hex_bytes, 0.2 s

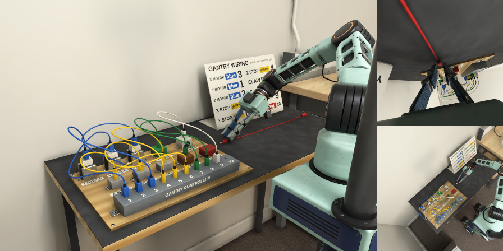R 151 479 1121, -65 62 -45, 57 0 -82, 20. Base. Camera 514, 0 37 93, 100 1 0

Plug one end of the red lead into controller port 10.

839808866800800800DAA800800800
